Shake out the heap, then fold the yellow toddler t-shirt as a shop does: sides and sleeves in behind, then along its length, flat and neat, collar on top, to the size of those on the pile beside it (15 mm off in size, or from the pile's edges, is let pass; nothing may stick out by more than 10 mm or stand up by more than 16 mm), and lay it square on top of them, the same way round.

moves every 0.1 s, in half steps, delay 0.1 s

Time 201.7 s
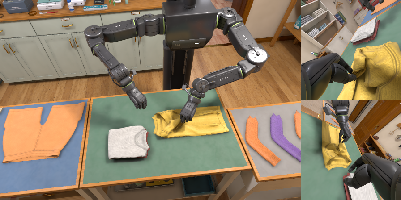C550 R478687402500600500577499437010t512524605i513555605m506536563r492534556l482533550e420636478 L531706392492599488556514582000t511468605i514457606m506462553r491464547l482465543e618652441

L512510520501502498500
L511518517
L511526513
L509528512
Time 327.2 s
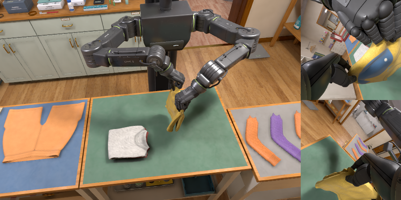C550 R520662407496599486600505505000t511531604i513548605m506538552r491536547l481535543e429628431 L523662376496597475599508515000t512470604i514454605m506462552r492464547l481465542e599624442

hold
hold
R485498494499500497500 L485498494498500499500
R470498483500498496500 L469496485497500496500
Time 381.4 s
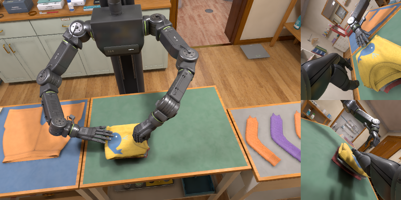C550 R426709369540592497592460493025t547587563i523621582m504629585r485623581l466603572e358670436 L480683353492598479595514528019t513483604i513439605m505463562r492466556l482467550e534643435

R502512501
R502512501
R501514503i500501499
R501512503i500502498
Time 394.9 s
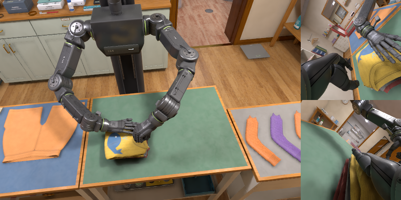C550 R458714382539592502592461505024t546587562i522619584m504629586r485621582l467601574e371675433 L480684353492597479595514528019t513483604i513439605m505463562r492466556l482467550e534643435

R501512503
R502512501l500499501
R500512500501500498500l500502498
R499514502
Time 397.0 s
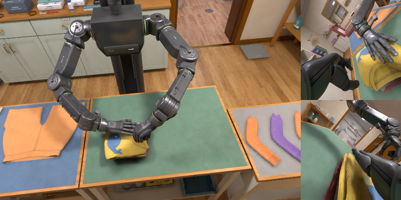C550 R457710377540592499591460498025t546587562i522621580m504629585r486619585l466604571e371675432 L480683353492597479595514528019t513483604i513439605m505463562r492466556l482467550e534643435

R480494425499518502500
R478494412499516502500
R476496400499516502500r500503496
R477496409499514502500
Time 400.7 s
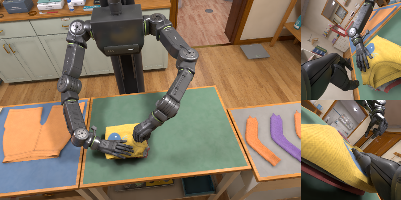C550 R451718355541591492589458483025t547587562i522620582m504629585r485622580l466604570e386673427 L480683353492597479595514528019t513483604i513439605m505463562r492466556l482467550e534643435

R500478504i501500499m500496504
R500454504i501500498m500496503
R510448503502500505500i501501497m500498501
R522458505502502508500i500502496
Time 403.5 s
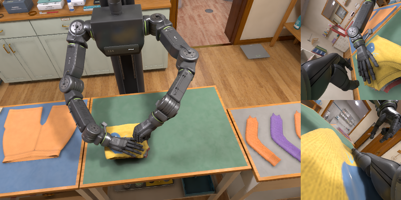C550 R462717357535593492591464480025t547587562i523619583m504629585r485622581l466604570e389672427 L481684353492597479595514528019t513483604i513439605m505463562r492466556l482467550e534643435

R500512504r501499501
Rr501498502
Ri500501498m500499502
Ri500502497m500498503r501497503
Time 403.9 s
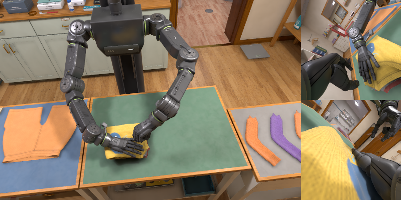C550 R462718357536593492591463480026t547587562i522621582m504630584r485623580l466604570e390673427 L480683353492597479595514528019t513483604i513439605m505463562r492466556l482467550e534643435

Rr501497504
Ri500501497l501500500
Rt499501500i500501496m500497503r501496505
Rm500497504
R501486503m500496504l500500499
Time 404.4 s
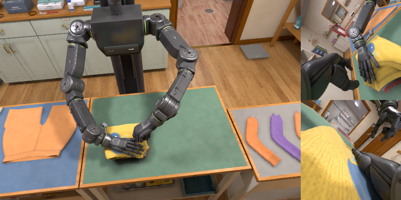C550 R462718357536593492591463480026t547587562i522622580m504630584r485623580l467604571e390673427 L481683353492597479595514528019t513483604i513439605m505463562r492466556l482467550e534643435

R499456502i500498502r501496505e486476488
R498442503i500498504l499500498e480470487
R496446503t501500500m500499500l499500499e481472489
R493464505502502501500i500498503m500502498r500501498
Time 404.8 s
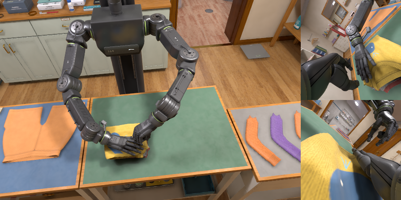C550 R462712357535593492591464480023t546588562i522620581m504626588r486619585l467602573e387671426 L481684353492598479595514528019t513483604i513439605m505463562r492466556l482467550e534643435

R485476503502504501500i500501500r499502497
R476482505502504501500t501499500
R466486504500504500500t500500501i500501499m500501499
R455488502500504500500r500501499
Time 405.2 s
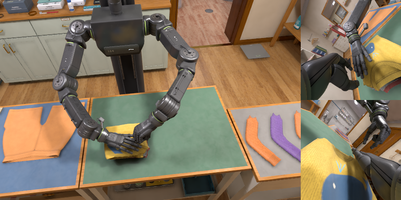C550 R459707357534594492591465478025t547587562i522621581m504628586r485621582l467601574e383668425 L481684353492597479595514528019t513483604i513439605m505463562r492466556l482467550e534643435

R445490504500504500500
R436490503502504501500
R426492505501504503500
R417492502501504503500
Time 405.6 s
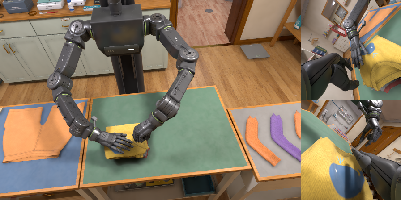C550 R449706357534594491590465475025t547587563i522621581m504629585r485622582l467601574e375668427 L480684353492597479595514528019t513483604i513439605m505463562r492466556l482467550e534643435

R409494502502504501500
R401496505502504501500e446492523
R394496505500504500500e443492523
R386496503499504502500e444490526
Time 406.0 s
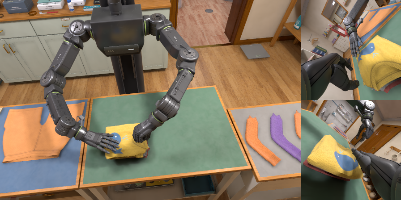C550 R433705357533594491590466473025t547587563i522621581m504629585r485622582l467601574e365668431 L480683353492597479595514528019t513483604i513439605m505463562r492466556l482467550e534643435

R379498504502504501500e450492527
R402498503502504501500
R443498503
R480498503
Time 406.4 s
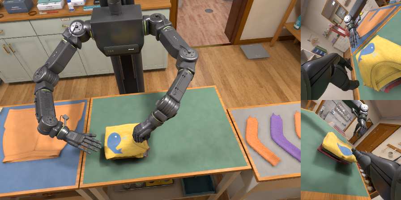C550 R414705358532594490589466471025t547587563i522621581m504629585r485622582l467601574e355666436 L480683353492597479595514528019t513483604i513439605m505463562r492466556l482467550e534643435

hold
hold
L495498502
L464496494
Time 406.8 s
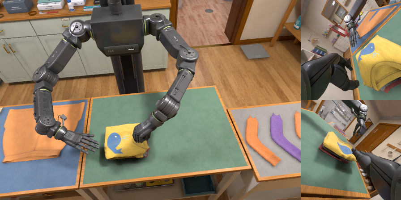C550 R413705357532594490589467470025t547587563i522621581m504629585r485622582l467601574e354666437 L480684353492598479595514528019t513483604i513439605m505463562r492466556l482467550e534643435

L430494482
L404492474
L403492473
L431492484
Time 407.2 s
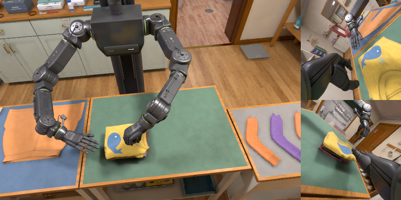C550 R413705357532594490590467470025t547587563i522621581m504629585r485622582l467601574e354666437 L469683349492598480595514528019t513483604i513439605m505463562r492466556l482467550e526643432

L466494495
hold
hold
hold
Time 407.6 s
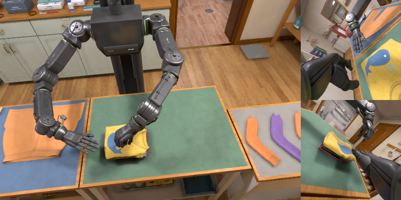C550 R413705358532594490590467470025t547587563i522621581m504629585r485622582l467601574e354666437 L462682348492598480595514528019t513483604i513439605m505463562r492466556l482467550e517642429

hold
hold
hold
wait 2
R499486502507508492500
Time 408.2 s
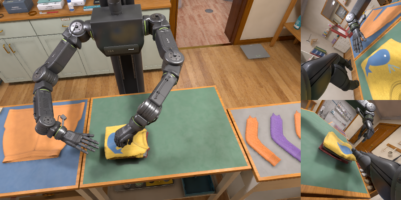C550 R413705358532594490589467470025t547587563i522621581m504629585r485622582l467601574e354666437 L462682348492598479595514528019t513483604i513439605m505463562r492466556l482467550e517642429

R499476502512516482500
R499470502519520474500
R502470501520522472500
R502472501520522472500
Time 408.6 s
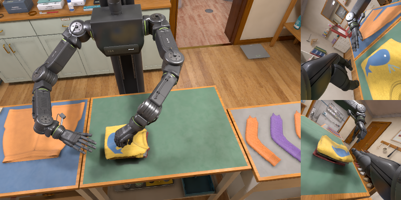C550 R413701357541591494583460460025t547587563i522621581m504629585r485622582l467601574e353666438 L462682348492598479595514528019t513483604i513439605m505463562r492466556l482467550e517642429

R503474502518522471500
R505476503518522471500
R505478503520522472500
R507478504520522472500
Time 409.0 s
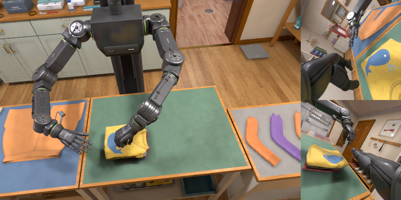C550 R414696357556583498569453444025t547587563i522621581m504629585r485622582l466601574e352668440 L462682348492598479595514528019t513483604i513439605m505463562r492466556l482467550e517642429

R508482502520522472500
R510484503518522471500
R510486503520522472500
R511486504520522472500
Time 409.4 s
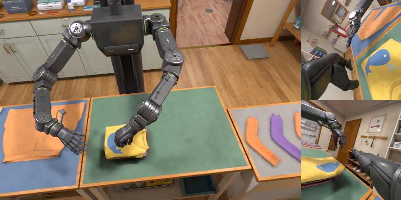C550 R415693358569573500552451430025t547587563i522621581m504629585r485622582l467601574e350670443 L462682348492598479595514528019t513483604i513439605m505463562r492466556l482467550e517642429

R512486502520522472500e494508510
R516490504518522471500
R516492504518522471500
R518492505518520471500
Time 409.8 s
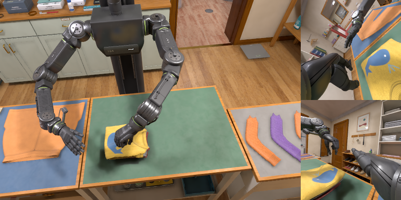C550 R418691358580560498533453418025t547587563i522621581m504629585r485622582l467601574e348672446 L462682348492598479595514528019t513483604i513439605m505463562r492466556l482467550e517642429

R518492505520520472500
R519494506520522472500
R519496506520522472500
R521498507520522472500
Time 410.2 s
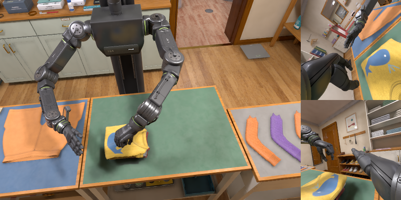C550 R421689358588546493515459410025t547587563i522621581m504629585r485622582l467601574e348675448 L462682348492598479595514528019t513483604i513439605m505463562r492466556l482467550e517642429

R522496505519522474500
R524498506519522474500
R525498505520522472500
R527500506518522471500
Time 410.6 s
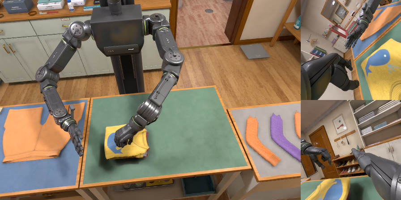C550 R424689358594533486496470405025t547587563i522621581m504629585r485622582l466601574e347677451 L462682348492598479595514528019t513483604i513439605m505463562r492466556l482467550e517642429

R528500507518522471500
R528500507518522471500
R528500507520522472500
R531500506520522472500
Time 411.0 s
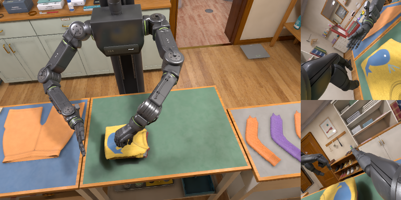C550 R429689359595518476479484404025t547587563i522621581m504629585r485622582l467601574e349680452 L462682348492598479595514528019t513483604i513439605m505463562r492466556l482467550e517642429

R533500507519520474500
R536502506518520476500
R540508506517518477500
R552534506511512485500
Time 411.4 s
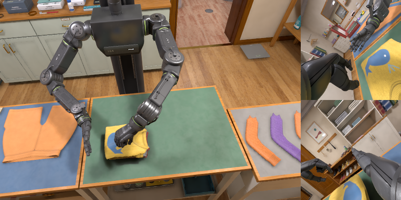C550 R435689359594506466465500406025t547587563i522621581m504629585r485622582l466601574e351682451 L462682348492598479595514528019t513483604i513439605m505463562r492466556l482467550e517642429

R562556505
R549552502
hold
hold
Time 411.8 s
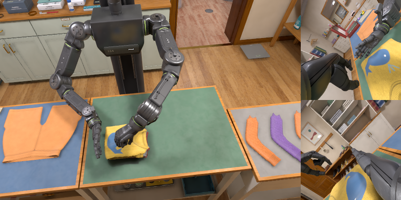C550 R443697359593503462462505407025t547587563i522621581m504629585r485622582l466601574e361690451 L462682348492598479595514528019t513483604i513439605m505463562r492466556l482467550e517642429

hold
hold
hold
hold
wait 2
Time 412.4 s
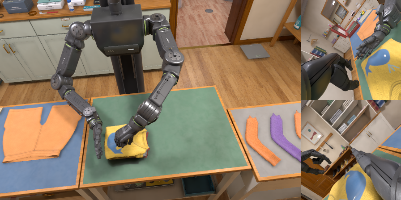C550 R444697359593503462462505408025t547587563i522621581m504629585r485622582l466601574e362691452 L462682348492598479595514528019t513483604i513439605m505463562r492466556l482467550e517642429

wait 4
R505498503500502500500
R510498503
R512498502
R512498502500502500500
R511500501
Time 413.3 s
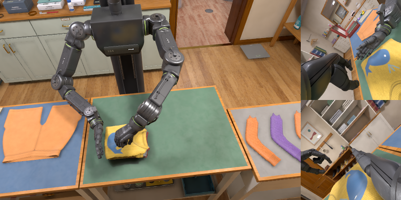C550 R445697359592503461461505408025t547587563i522621581m504629585r485622582l466601574e363691451 L462682348492598479595514528019t513483604i513439605m505463562r492466556l482467550e517642429

R511500501500502500500
R511500501
R512498502500502500500
R511498504
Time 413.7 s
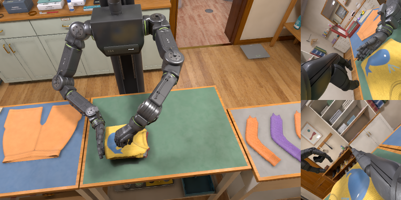C550 R447697359592503461460505408025t547587563i522621581m504629585r485622582l466601574e364691451 L462682348492598479595514528019t513483604i513439605m505463562r492466556l482467550e517642429

R511498504500504500500
R510498503
R510498503
hold
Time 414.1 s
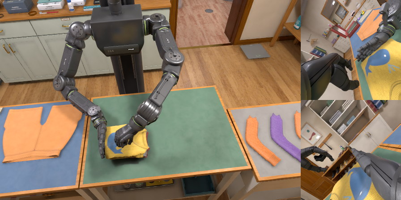C550 R449697359591503459459505409025t547587563i522621581m504629585r485622582l466601574e365692450 L462682348492598479595514528019t513483604i513439605m505463562r492466556l482467550e517642429

R503500502
hold
hold
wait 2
R503498502499500497500
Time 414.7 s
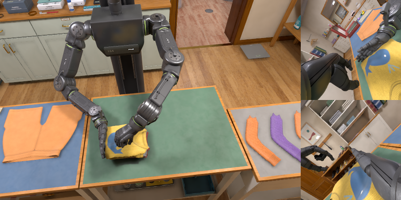C550 R449697359591503459459505409025t547587563i522621581m504629585r485622582l466601574e366692450 L462682348492598479595514528019t513483604i513439605m505463562r492466556l482467550e517642429

R505498503
R508498502
R508498502
R508498502
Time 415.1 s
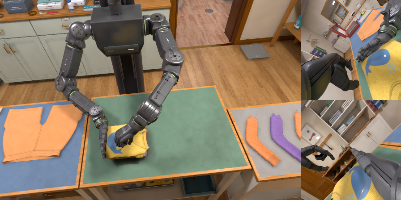C550 R450697359591502459459505409025t547587563i522621581m504629585r485622582l466601574e367693451 L462682348492598479595514528019t513483604i513439605m505463562r492466556l482467550e517642429

hold
R503498502l500502497
Rl500503496
Rl500503496
Rl500503496
Rl500502497
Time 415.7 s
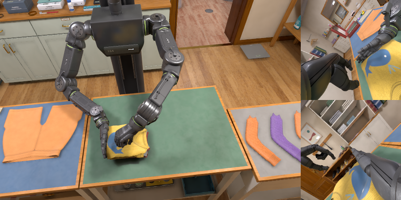C550 R451697359591502459459505409025t547587563i522621581m504629585r485622582l467603572e368693450 L462682348492598479595514528019t513483604i513439605m505463562r492466556l482467550e517642429

Rl499501498
R496496503l499501499
R495494502497500501500
R495492502l500501499
R499490502499500502500l500501498
R501490503
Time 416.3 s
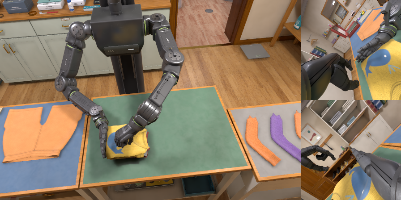C550 R450697359591502459459504409025t547587563i522621581m504629585r485622582l466604571e367693450 L462682348492598479595514528019t513483604i513439605m505463562r492466556l482467550e517642429

R503490504
R505494503l500501499
R506494501
R508496502
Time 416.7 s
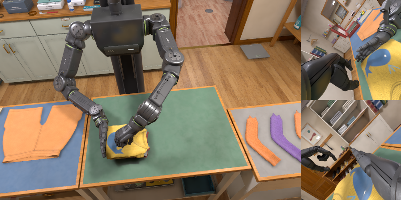C550 R451695360591503459459504409025t547587563i522621581m504629585r485622582l467603572e366691450 L462682348492598479595514528019t513483604i513439605m505463562r492466556l482467550e517642429

R508498502l500501498
R510498503
R510498503
Rl500501499
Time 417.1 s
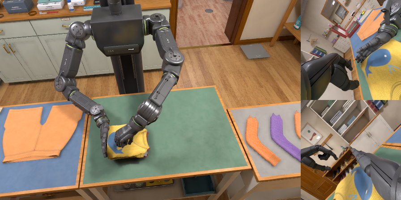C550 R452695360591502459459504409025t547587563i522621581m504629585r485622582l467603572e367692449 L462682348492598479595514528019t513483604i513439605m505463562r492466556l482467550e517642429

Rl500501499
hold
Rl499501499
hold
R499500502
R499502502
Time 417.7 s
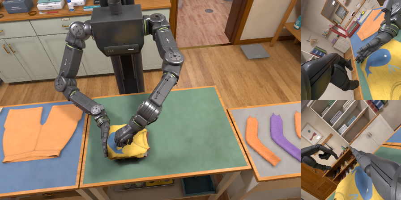C550 R453695360591503459459504409025t547587563i522621581m504629585r485622582l466604571e368692449 L462682348492598479595514528019t513483604i513439605m505463562r492466556l482467550e517642429

R499504502
R499504502
R497504501
R496504503
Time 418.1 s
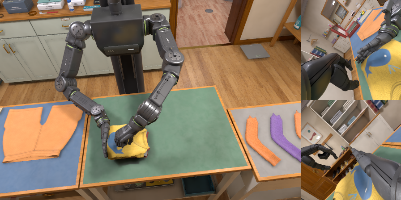C550 R452696360591503459459504409025t547587563i522621581m504629585r485622582l466604570e368692449 L462682348492598479595514528019t513483604i513439605m505463562r492466556l482467550e517642429

R498504503
hold
hold
hold
R487504499501500498500
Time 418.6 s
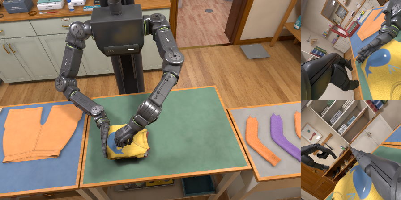C550 R452697360591503459459504409025t547587563i522621581m504629585r485622582l466604570e368693450 L462682348492598479595514528019t513483604i513439605m505463562r492466556l482467550e517642429

R471508498
R460506498503498499500
R459502500503496499500
R460498503503494499500
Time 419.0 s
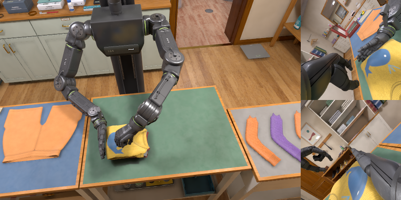C550 R447698359591502459459506409025t547587563i522621581m504629585r485622582l466604570e366692451 L462682348492598479595514528019t513483604i513439605m505463562r492466556l482467550e517642429

R458496506502494501500
R457494511503494502500
R460492514503494502500
R460490519503492499500
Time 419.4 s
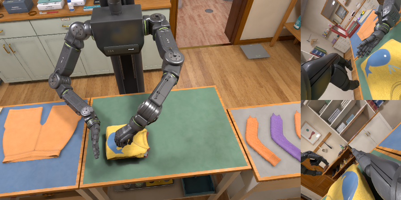C550 R440698360593504463462507408025t547587563i522621581m504629585r485622582l466604570e359689452 L462682348492598479595514528019t513483604i513439605m505463562r492466556l482467550e517642429

R461488522503492499500
R460486523503492499500
R463484525503494502500
R473488519502496501500
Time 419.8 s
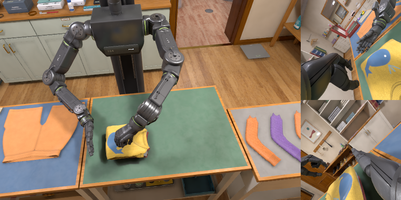C550 R433696364594504467467509406025t547587563i522621581m504629585r485622582l466604570e351685455 L462682348492598479595514528019t513483604i513439605m505463562r492466556l482467550e517642429

R487492511
hold
hold
hold
R513488501497498514500
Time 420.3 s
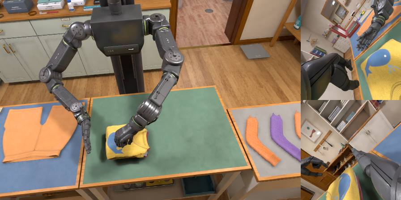C550 R430695365595505468468510406025t547587563i522621581m504629585r485622582l466604570e347683457 L462682348492598479595514528019t513483604i513439605m505463562r492466556l482467550e517642429

R526478498494496527500
R532472495491494536500
R531474497491494541500e494408433
R527478497493496542500e499406436
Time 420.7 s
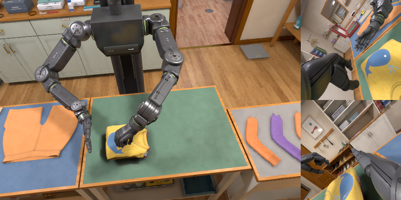C550 R434693365594515470469503405025t547587563i522621581m504629585r485622582l466604570e346675450 L462682348492598479595514528019t513483604i513439605m505463562r492466556l482467550e517642429

R523482497492496544500e503408442
R515488497489492540500e508420452
R511494497488488539500e507428463
R507498495487484536500e511436467
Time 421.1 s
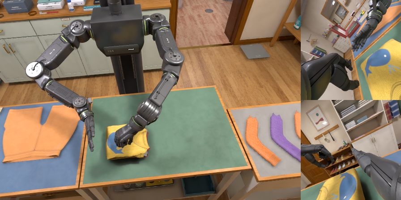C550 R438690364589536471472490404025t547587563i522621581m504629585r485622582l466604570e346660440 L462682348492598479595514528019t513483604i513439605m505463562r492466556l482467550e517642429

R507502495487482536500e515440469
R506504497487482536500e516442472
R506506497485482535500e520446472
R505508498485482535500
